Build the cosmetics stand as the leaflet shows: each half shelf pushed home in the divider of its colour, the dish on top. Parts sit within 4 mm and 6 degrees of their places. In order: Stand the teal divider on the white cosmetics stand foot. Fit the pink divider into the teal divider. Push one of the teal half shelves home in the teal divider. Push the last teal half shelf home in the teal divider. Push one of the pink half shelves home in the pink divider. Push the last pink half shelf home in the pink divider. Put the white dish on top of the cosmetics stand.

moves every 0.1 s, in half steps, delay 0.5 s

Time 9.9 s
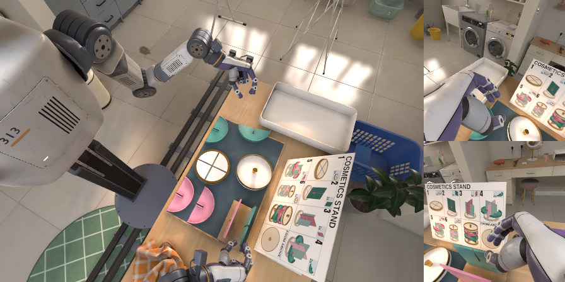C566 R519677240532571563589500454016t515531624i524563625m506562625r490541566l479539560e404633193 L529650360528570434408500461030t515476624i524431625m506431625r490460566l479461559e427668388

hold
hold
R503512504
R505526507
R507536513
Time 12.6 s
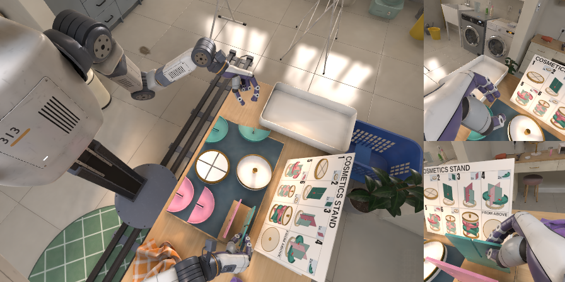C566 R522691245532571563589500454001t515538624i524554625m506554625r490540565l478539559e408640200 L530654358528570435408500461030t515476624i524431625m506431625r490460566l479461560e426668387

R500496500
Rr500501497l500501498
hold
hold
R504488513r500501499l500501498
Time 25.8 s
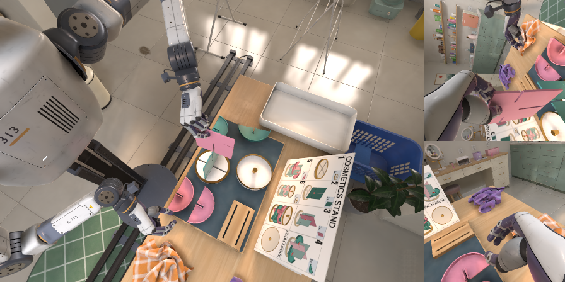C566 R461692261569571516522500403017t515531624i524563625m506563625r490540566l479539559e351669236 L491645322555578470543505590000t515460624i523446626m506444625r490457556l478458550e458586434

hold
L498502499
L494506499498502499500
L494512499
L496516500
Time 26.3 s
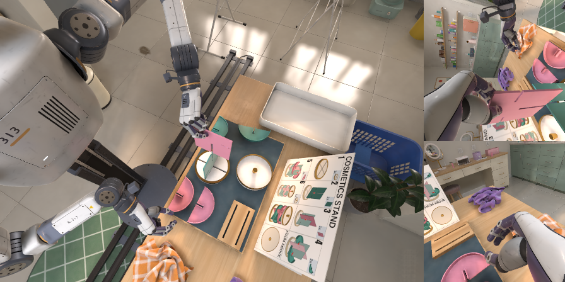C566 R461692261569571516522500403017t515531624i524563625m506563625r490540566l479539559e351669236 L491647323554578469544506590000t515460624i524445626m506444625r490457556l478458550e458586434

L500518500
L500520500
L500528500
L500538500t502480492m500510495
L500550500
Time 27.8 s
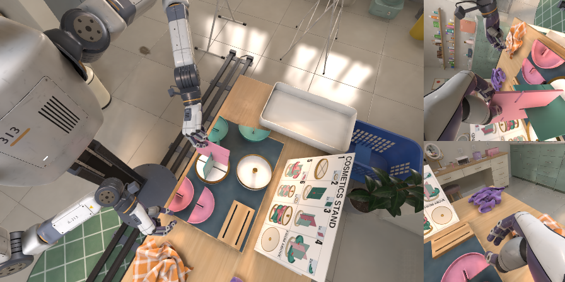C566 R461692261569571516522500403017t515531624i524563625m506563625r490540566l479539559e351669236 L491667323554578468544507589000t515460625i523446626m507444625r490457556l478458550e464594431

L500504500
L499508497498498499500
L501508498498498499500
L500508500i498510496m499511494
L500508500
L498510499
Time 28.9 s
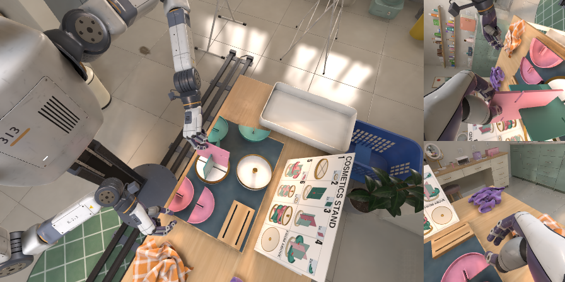C566 R461692261569571516522500403017t515531624i524563625m506563625r490540566l479539559e351669236 L491670322554578468543507590000t515460625i524446626m507444625r490457556l478458550e465596430

L500508500
L500522500
L500542500
L500554500
L500558500
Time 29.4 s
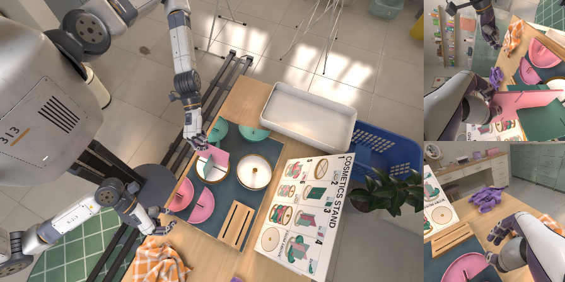C566 R461692261569571516522500403017t515531624i524563625m506563625r490540566l479539559e351669236 L491672322554578468543507590000t515460625i524446626m507444625r490457556l478458550e465596430

L500550500
L500538500
L498528499
L500522500
L498518499t503480492i498509497
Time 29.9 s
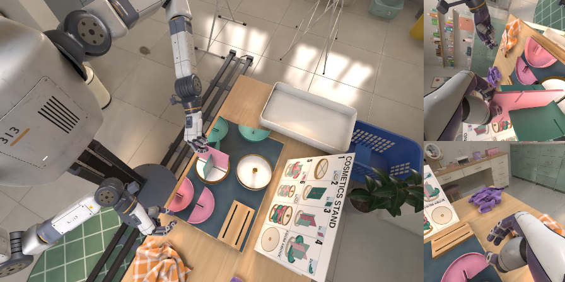C566 R461692261569571516522500403017t515531624i524563625m506563625r490540566l479539559e351669236 L491680322554578468543507590000t515460625i524446626m507444625r490457556l478458550e466602428

L500516500
L500514500
L500510500
hold
hold
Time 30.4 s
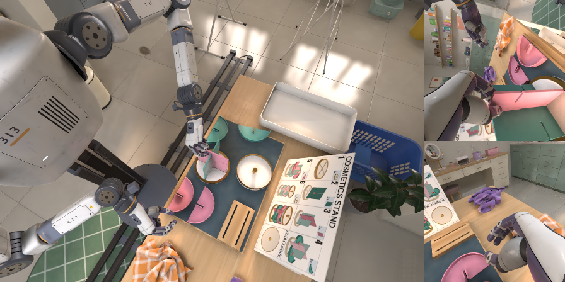C566 R461692261569571516522500403017t515531624i524563625m506563625r490540566l479539559e351669236 L491688322554578468543507590000t515460625i524446626m507445625r490457556l478458550e466608427

L500500500500500500500
hold
hold
hold
L500500500
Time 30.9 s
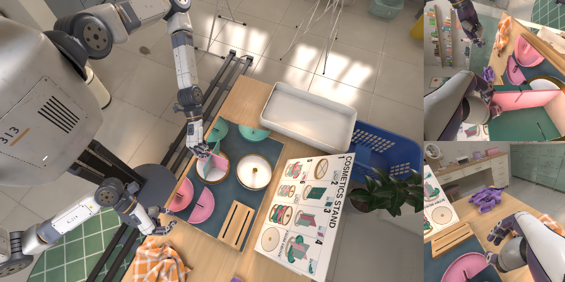C566 R461692261569571516522500403017t515531624i524563625m506563625r490540566l479539559e351669236 L491690322554577468543507590000t515460625i524446626m507445625r490457556l478458550e466609427

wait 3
Lt503481493i498508497
L500502500t502491497i499504498m499505497
L500504500t500501500i500499500m500499500
L500504500499500502500t500502500i500498500m500498500
Lt500504500i500496500m500496500
Lt500507500i500493500m500493500r500502502l500501502
Li500494500m500495501r500501504l500501503
Lt500503500i500497500m499499501r500502507l501502506
Lm499501500l501501503
Lr500500504
Lr500500502l500500502
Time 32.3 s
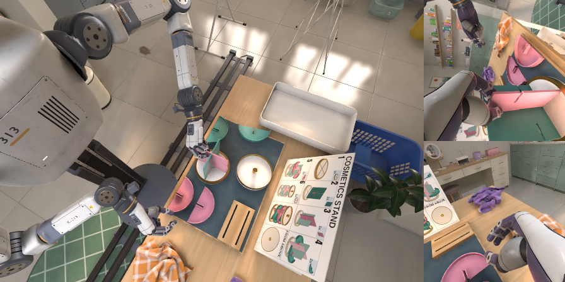C566 R461692261569571516522500403017t515531624i524563625m506563625r490540566l479539559e351669236 L491690322554578467543508590007t515464625i524443626m507441625r490457556l478458550e466609427

Lr500500502
Lr500500502
L496486503r500500502l500500502
L491466504501500498500r500501501
L490446515502496501500
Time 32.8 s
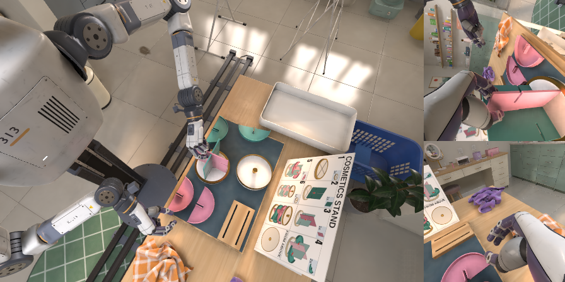C566 R461692261569571516522500403017t515531624i524563625m506563625r490540566l479539559e351669236 L491690322554578467543508590014t515468625i524438626m506439625r490459564l478460557e466609427

L493438528502492505500l501501501
L509462549506482514500
L527508570510468525500
L544548585512458533500
L551566591513454536500
L552568587515454537500
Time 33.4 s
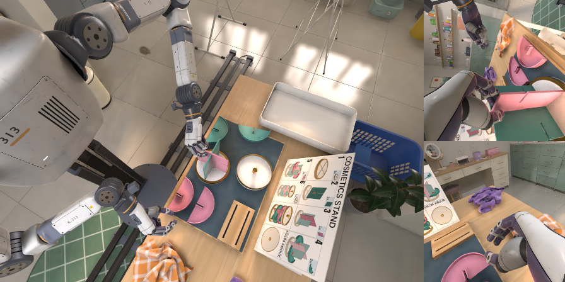C566 R461692261569571516522500403017t515531624i524563625m506563625r490540566l479539559e351669236 L489684324554578469542507591014t515468625i524438626m506439625r490460566l478460559e464602430

L550570579516452539500
L546568559516450539500
L539566538515450541500
L530562511516450539500
L522558487516452539500
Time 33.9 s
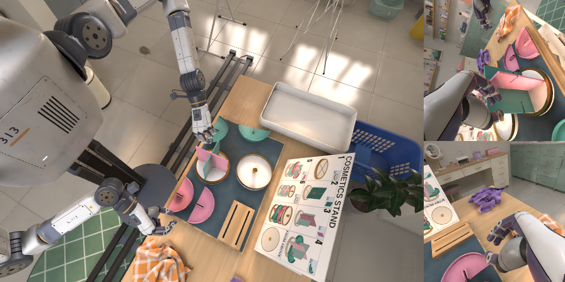C566 R461692261569571516522500403017t515531624i524563625m506563625r490540566l479539559e351669236 L497690342541591490513505599014t515468625i524438626m506439625r490460566l479461560e463595432

L514554476515460532500
L508554479511470523500
L503546490507482513500
L500534496
L500518500
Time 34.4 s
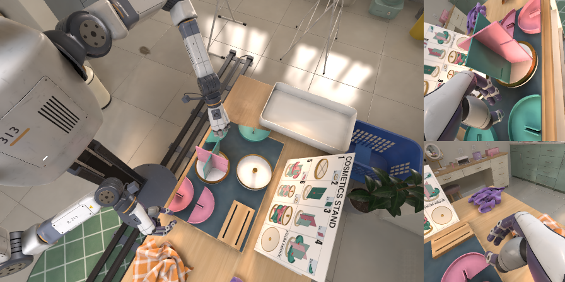C566 R461692261569571516522500403017t515531624i524563625m506563625r490540566l479539559e351669236 L505706353509599512474490596014t515468625i524438626m506439625r490460566l479461560e468606427

L500508500500500500500
hold
hold
L500502500
L499516502
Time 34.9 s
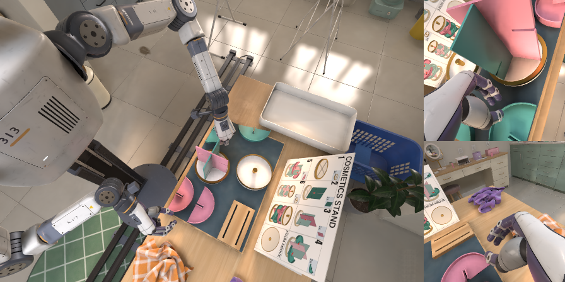C566 R461692261569571516522500403017t515531624i524563625m506563625r490540566l479539559e351669236 L505716350491598519459479589014t515468625i524438626m506439625r490460566l479461560e471615421

L498530504
L496538504
L498534504
L498526504
L499518502
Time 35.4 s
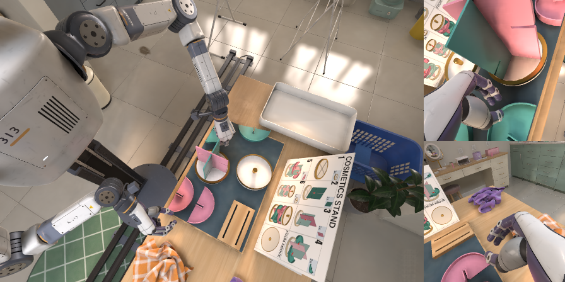C566 R461692261569571516522500403017t515531624i524563625m506563625r490540566l479539559e351669236 L505717350491598519459479589014t515468625i524438626m506439625r490460566l479461560e471616421

hold
hold
hold
Lt500493500i500506500m500505500
hold
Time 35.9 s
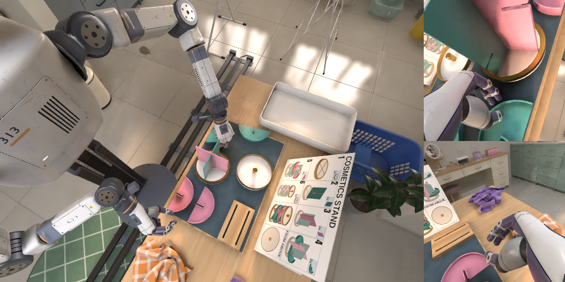C566 R461692261569571516522500403017t515531624i524563625m506563625r490540566l479539559e351669236 L505725351491598519459479589014t515468625i524438626m506439625r490460566l479461560e471620419

Lt500493499i500507499m500505500
Lt500494499i500507499m500505500
L500498500t500498500i500504500m500505500
L500486500500498496500t501500500i499500500m500505500
L498476499502496492500t501493498i498502499m500501499
L498468499503494490500t501488496i498504498m500501498r500499498l500500498
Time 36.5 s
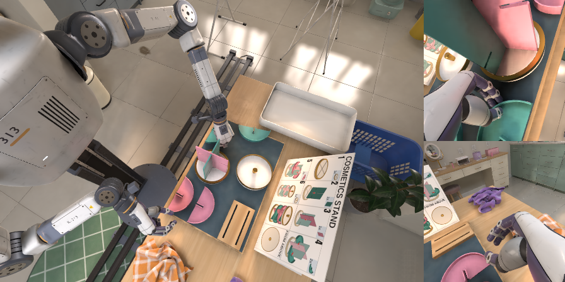C566 R461692261569571516522500403017t515531624i524563625m506563625r490540566l479539559e351669236 L505725351491598519459479589003t515462625i524444626m506443625r490460566l479461560e471620419

L496470498503494490500t501486495i499505498m500502497r500500497l501500497
L500476500502494492500t501490497r500500497
L498486499i500504499m499505498r500500497l501499497
Lr500500497
L500498500r500500497l500500498
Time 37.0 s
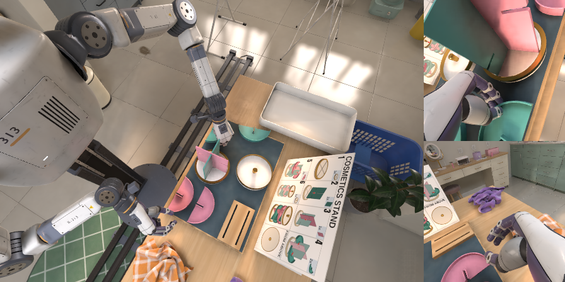C566 R461692261569571516522500403017t515531624i524563625m506563625r490540566l479539559e351669236 L505721351495598520456480588000t515461625i523446626m506446626r490460565l479461559e469618421

Lr500500497l500500498
hold
Lr500499497l500499498
L504494502500496500500
L510486503500488500500
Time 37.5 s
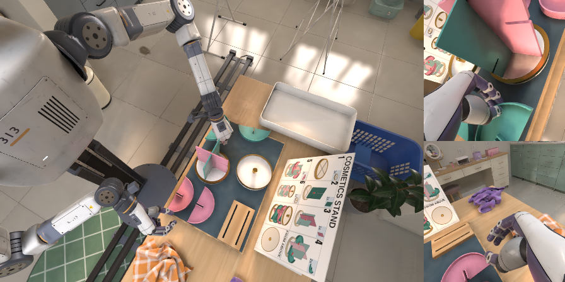C566 R461692261569571516522500403017t515531624i524563625m506563625r490540566l479539559e351669236 L505718351498598520453481586000t514460625i524446626m506445625r490460561l479460555e468617422

L520482505500474500500r499499499l500499499
L529490505502458501500
L537498507503446499500
L539500506503438499500t502491497r500498499
L538494504503436499500t502490496e505522487
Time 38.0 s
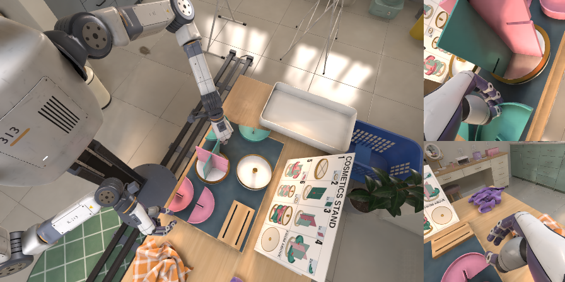C566 R461692261569571516522500403017t515531624i524563625m506563625r490540566l479539559e351669236 L505717351497598520451481585000t514460625i524446626m506445625r490459557l479460552e468616422

L534490499502434501500t502488496i498505498m500506497
L532482494502434501500
L528476489502432501500t502488496
L524472488502432501500
L522472488502432501500
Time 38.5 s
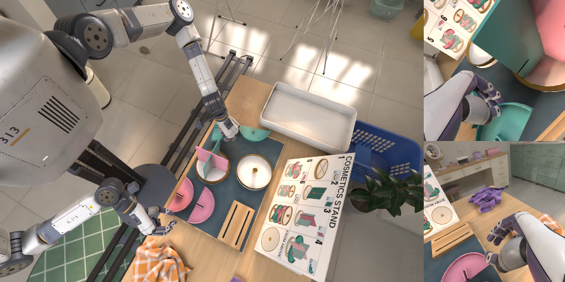C566 R461692261569571516522500403017t515531624i524563625m506563625r490540566l479539559e351669236 L513716352488598518420480557000t514460624i524446626m506445625r490457556l478459551e468620421

L522478491502432501500
L523484494502432501500
L522494496502434501500
L521502499501436503500
L514506494501444503500e513530462
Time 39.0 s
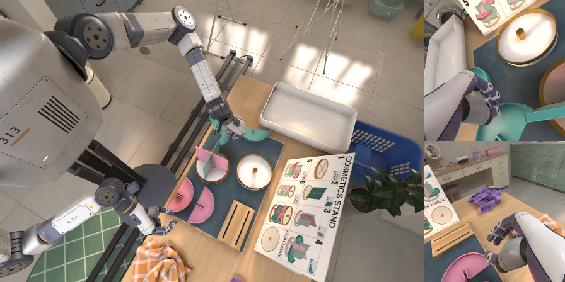C566 R461692261569571516522500403017t515531624i524563625m506563625r490540566l479539559e351669236 L519710350479597510402479506000t514460624i523446625m506445625r490457556l478459551e469627416

L505506485501456503500e513526462
L498504477502472501500
L495504479
L496500485
L496500494500500500500
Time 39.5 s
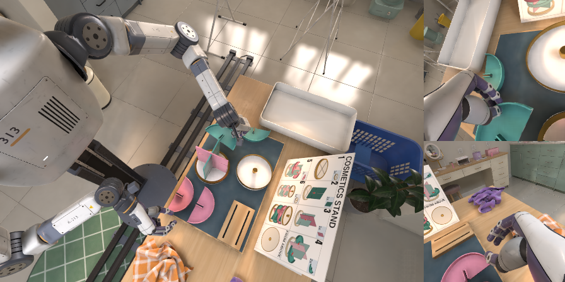C566 R461692261569571516522500403017t515531624i524563625m506563625r490540566l479539559e351669236 L524709349476597498413477456000t514460624i523446625m506445625r490457556l478459551e472635408

Lt501491497i500503499m499504498
hold
hold
hold
L497498496502500496500
